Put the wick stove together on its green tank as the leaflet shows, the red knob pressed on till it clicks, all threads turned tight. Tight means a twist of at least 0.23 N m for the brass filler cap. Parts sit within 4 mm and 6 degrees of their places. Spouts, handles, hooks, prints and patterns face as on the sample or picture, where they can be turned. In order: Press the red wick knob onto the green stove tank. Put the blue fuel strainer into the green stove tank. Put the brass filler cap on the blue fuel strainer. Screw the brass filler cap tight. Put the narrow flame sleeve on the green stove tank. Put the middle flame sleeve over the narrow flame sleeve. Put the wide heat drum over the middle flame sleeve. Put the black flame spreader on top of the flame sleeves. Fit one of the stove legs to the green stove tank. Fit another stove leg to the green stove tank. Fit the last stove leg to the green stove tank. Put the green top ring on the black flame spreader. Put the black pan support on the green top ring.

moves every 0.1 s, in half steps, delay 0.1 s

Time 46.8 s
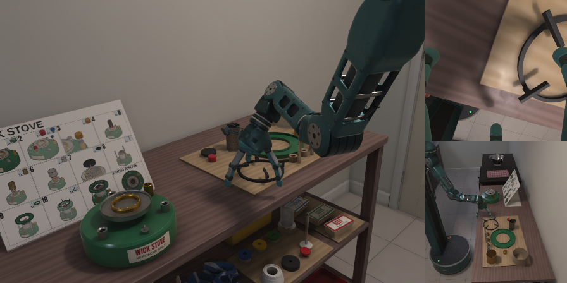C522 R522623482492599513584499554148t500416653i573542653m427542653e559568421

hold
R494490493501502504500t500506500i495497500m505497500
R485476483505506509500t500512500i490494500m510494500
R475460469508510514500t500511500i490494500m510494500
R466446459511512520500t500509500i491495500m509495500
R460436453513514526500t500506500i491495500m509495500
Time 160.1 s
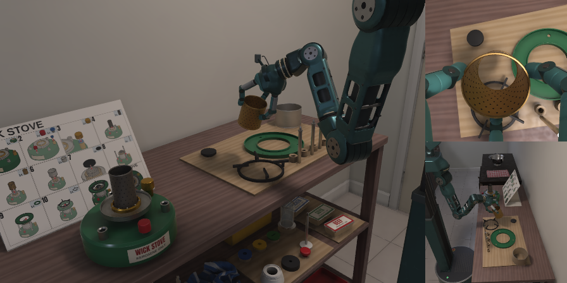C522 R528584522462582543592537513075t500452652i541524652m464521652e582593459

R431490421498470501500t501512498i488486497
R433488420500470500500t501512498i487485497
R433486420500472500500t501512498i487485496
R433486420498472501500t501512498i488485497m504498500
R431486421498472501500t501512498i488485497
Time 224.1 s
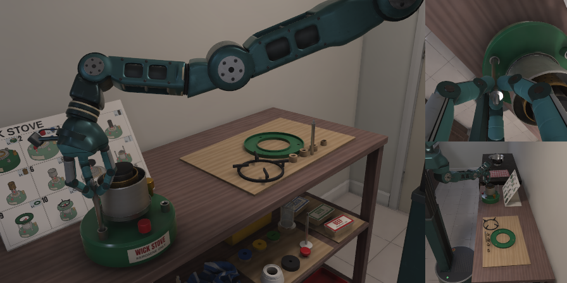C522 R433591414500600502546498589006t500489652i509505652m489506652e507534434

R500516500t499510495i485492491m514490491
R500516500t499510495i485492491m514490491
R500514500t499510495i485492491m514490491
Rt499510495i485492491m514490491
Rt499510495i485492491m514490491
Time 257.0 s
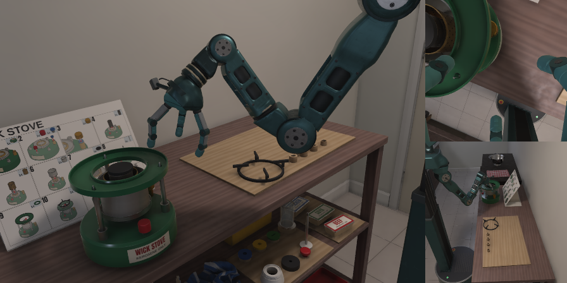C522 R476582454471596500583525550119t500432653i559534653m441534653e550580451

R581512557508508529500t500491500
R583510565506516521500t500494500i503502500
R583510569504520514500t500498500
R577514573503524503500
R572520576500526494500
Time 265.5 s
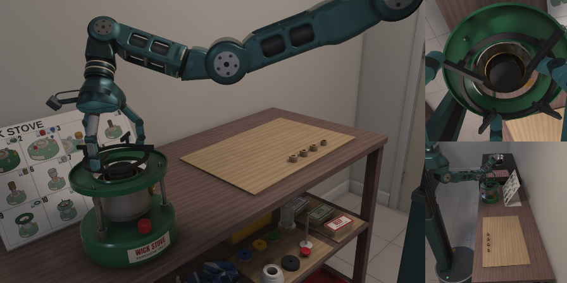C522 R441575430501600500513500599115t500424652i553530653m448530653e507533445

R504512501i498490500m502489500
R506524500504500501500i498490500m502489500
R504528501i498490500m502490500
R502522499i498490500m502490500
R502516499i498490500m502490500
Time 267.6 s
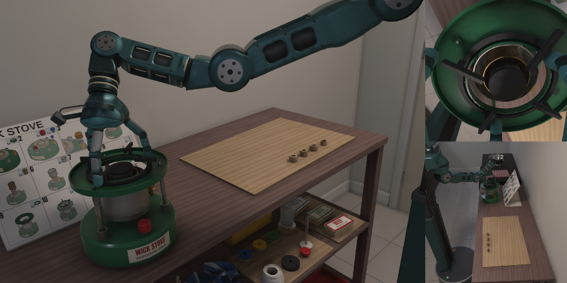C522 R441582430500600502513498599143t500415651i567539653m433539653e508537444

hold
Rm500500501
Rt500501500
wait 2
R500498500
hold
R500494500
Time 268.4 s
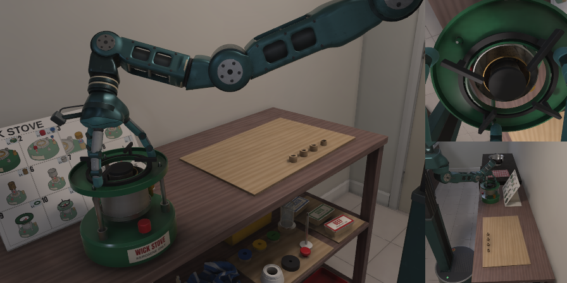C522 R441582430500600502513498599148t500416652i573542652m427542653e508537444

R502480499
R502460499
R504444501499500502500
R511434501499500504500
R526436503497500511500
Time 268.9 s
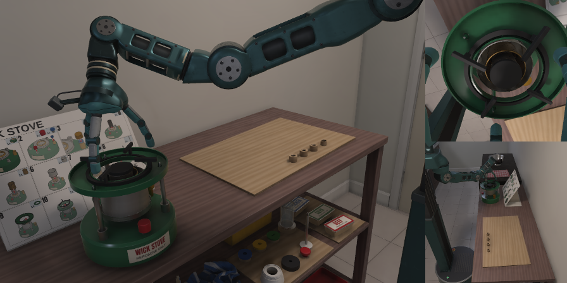C522 R442573430499600502513498599148t500416652i573542652m427542653e508535444

R538444504495500520500
R551450505495500526500
R551460505495500526500
R532480504496500516500
R511496501
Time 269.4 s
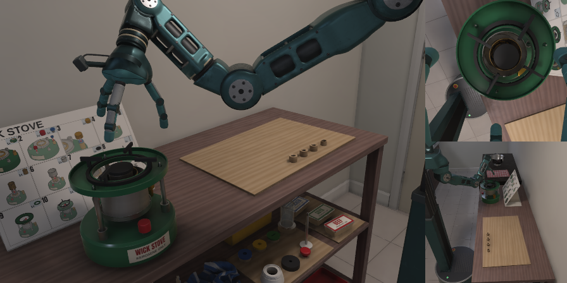C522 R452559430479598498513505599148t500416652i573542652m427542653e514548446

hold
R498502499
hold
hold
hold
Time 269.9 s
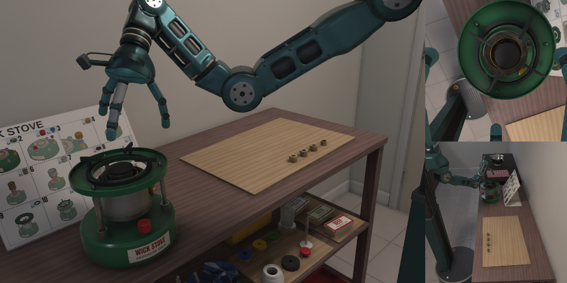C522 R452560430479598497513505599148t500416652i573542652m427542653e515549446

hold
hold
hold
hold
hold
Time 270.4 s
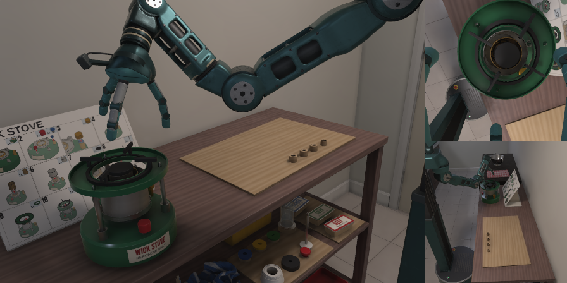C522 R452559430479598497513505599148t500416652i573542652m427542653e515549446

hold
hold
hold
hold
hold
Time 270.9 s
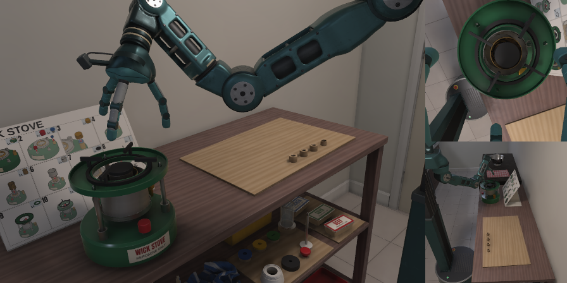C522 R452559430479598497513506599148t500416652i573542652m427542653e515549446

done
